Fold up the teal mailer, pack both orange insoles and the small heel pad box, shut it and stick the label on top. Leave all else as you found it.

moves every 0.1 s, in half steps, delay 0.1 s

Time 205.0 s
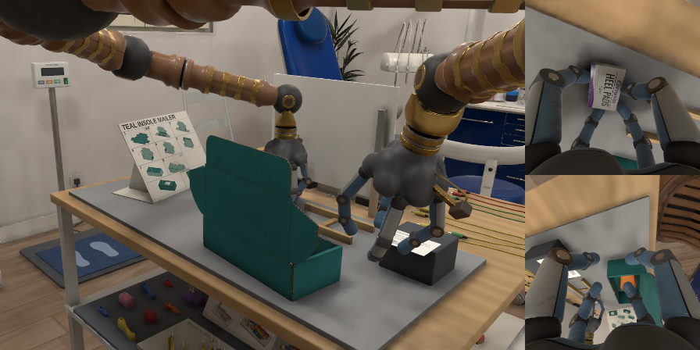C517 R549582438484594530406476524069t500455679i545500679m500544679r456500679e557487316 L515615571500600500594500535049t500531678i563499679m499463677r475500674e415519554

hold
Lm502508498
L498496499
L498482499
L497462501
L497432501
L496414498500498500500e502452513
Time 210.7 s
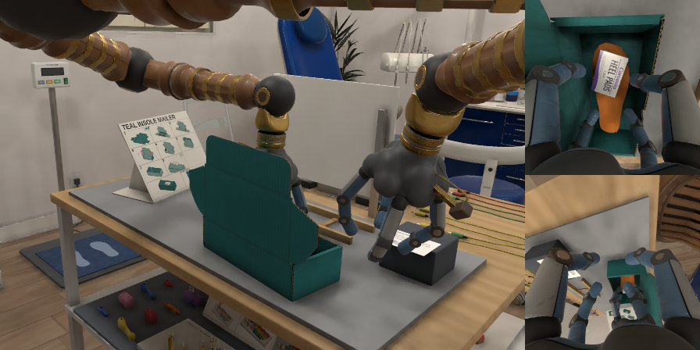C517 R549582438484594530406476524069t500455679i545500679m500544679r456500679e557487316 L501602489495600496510505599091t500556679i576501679m499445679r450499678e419526551

Lr490502501
Li505498499r490502501
Lr491502500
Lr491503500
Li505498500r492503501
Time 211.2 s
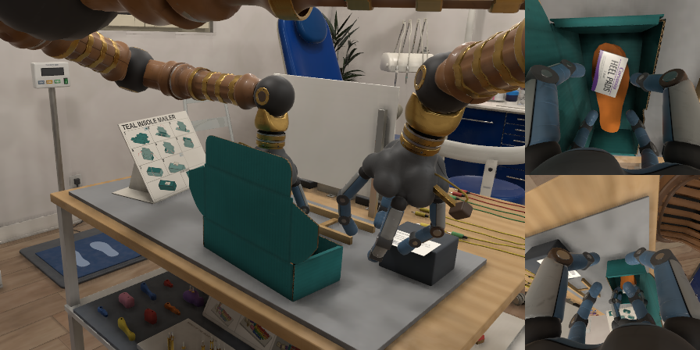C517 R549582438484594530406476524069t500455679i545500679m500544679r456500679e557487316 L501602489495600496510505599094t500557679i577501679m500443679r444499678e418526551

Li505498500r492503501
Li505498500
hold
L499494502e505490503
L501480503r494503501
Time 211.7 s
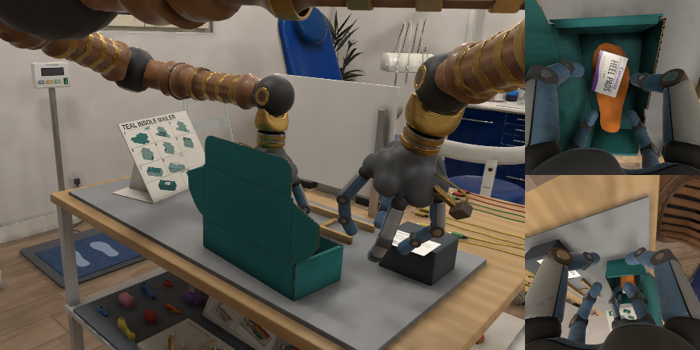C517 R549582438484594530406476524069t500455679i545500679m500544679r456500679e557487316 L501602489495600496510505599094t500557679i579500679m500443679r441500679e419525551

L501466503r496503500
L501462503i500500499r500501500
L502454505i498501500r504499500
L503444506i496501500r506498500
L503452504i495501500
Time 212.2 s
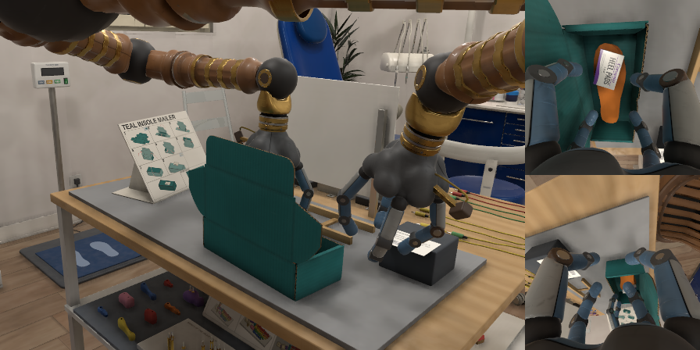C517 R549582438484594530406476524069t500455679i545500679m500544679r456500679e557487316 L502590490495600496510504599094t500557679i580500679m500443679r440501679e420519552

L501476503i495500500
Li495500500
Li495500500
Li495500500
Li495500500
Li495500500
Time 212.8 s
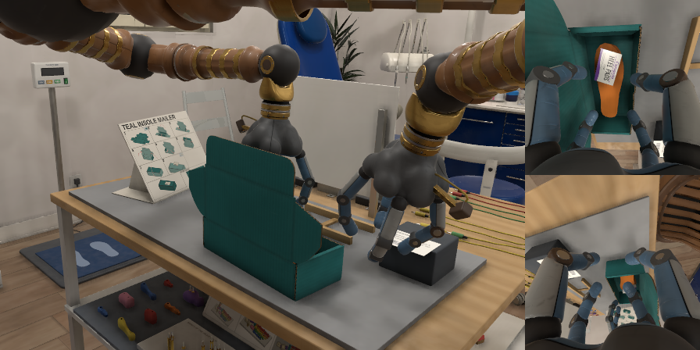C517 R549582438484594530406476524069t500455679i545500679m500544679r456500679e557487316 L503587490495600496510505599094t500557679i571500679m500443679r443500679e421518553

R497498501 L499498502i495500500 B499499501
R499498502500502500500 L503498504i495500500 B497496504
R501498503 L505498507500502500500i495500500 B496493507
R502498501500504500500 L507498508500504500500i495500500 B494491509
R504498502500504500500 L510498507500504500500i495500500 B493490510
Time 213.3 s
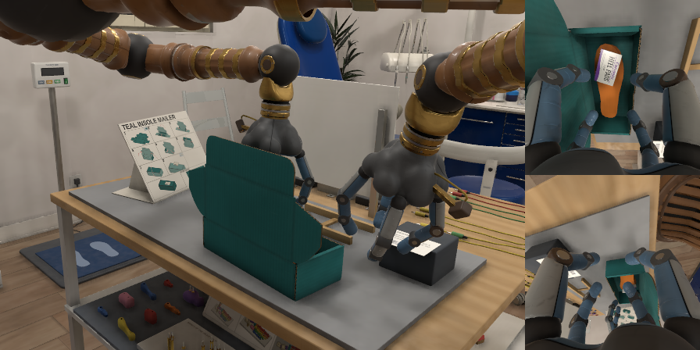C517 R549582438483594530406476525069t500455679i545500679m500544679r456500679e559487316 L502587491494600496509505599094t500557679i564500679m500443679r443500679e418518550

R503498504500504500500 L511500510500504500500i495500500 B493489510
R502498505501504498500 L510500512500504500500i495500500 B493488510
R502500505501504498500 L510500512501504498500i495500500 B493489510
R500498504500504500500 L507498508501504498500 B494491509
R498498504 L505498507e507492499 B495493507
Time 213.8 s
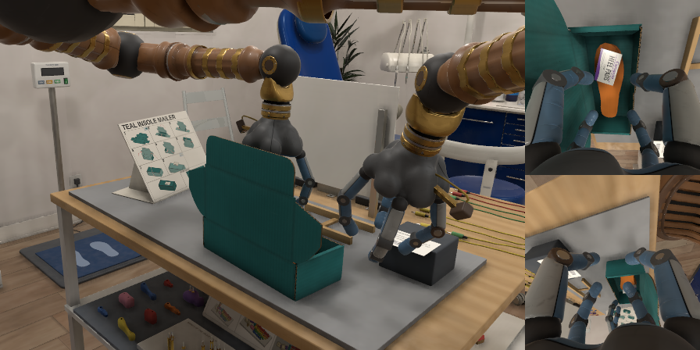C517 R549582437484594530406476524069t500455679i545500679m500544679r456500679e562487316 L503587490495600496509505599094t500557679i558500679m500443679r443500679e415517543

R498498504500502500500 L502498505500502500500 B497496505
hold
L497500501
hold
hold
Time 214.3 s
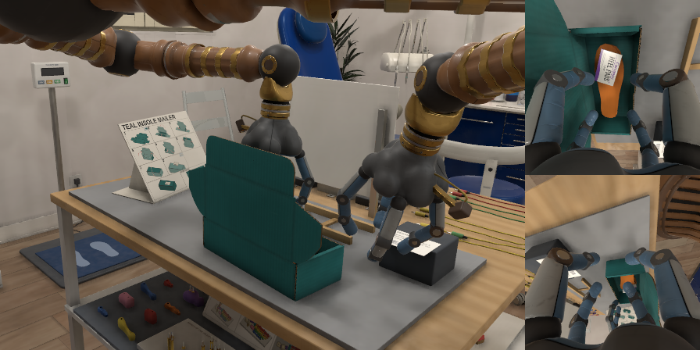C517 R549582438484594530406476524069t500455679i545500679m500544679r456500679e563487317 L502588491494600496509505599094t500557679i557500679m500443679r443500679e414516542

hold
R505498478496488498500 L493502501499500497500t500498500i498500500m500502500r504500499
R514498460492476494500 L491504504497498496500t500492500i492500500m500508500r509500499
R510498460490478493500 L491506504496498495500t500489500i488500500m500511500r512500500
R501498469491486495500 L489506503t500489500i488500500m500511500r512500500
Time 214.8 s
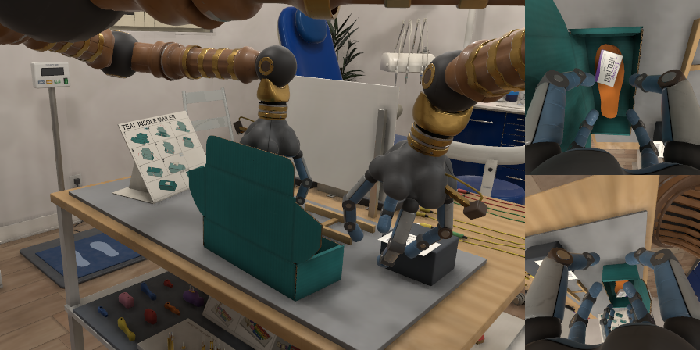C517 R551582431483596524403480513069t500455679i545500679m500544679r456500679e562485314 L502588491497600494509506599081t500550679i551500679m500449679r450500679e411517543

R493498478491498500500 L488506505497500496500t500489500i488500500m500511500r511500500
R491500486490510502500e504484513 L491506504496500495500t500489500i488500500m500511500r512500500
R486500493492520503500 L489506503496498495500t500489500i488500500m500511500r512500500
R483498498494526503500 L489506503496498495500t500489500i488500500m500512500r512500500
R479498501494530503500 L489506503t500489500i488500500m500512500r513500500
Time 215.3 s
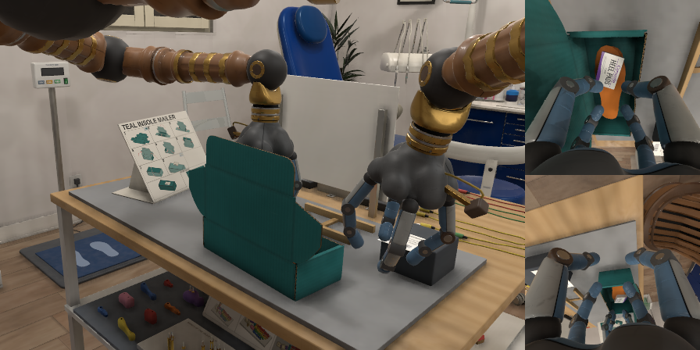C517 R548583428484597519406479529069t500455679i545500679m500544679r456500679e563482315 L499591492500600490508510599044t500531679i531500679m500467679r469500679e405520543

R477500501494530503500 L489506503497498496500t500489500i489500500m500512500r511500500
R476500503494530503500e505492521 L491506504496498495500t500495500i494500500m500505500r506500500
R476500503494530503500 L491506504496500495500t500496500i495500500m500506500r504500500
R475500505494528503500 L489506503496500495500t500498499i495500498m500505498r505500498
R475500505494528503500 L489506503497498496500t500499500i498500500m500502500r501500500
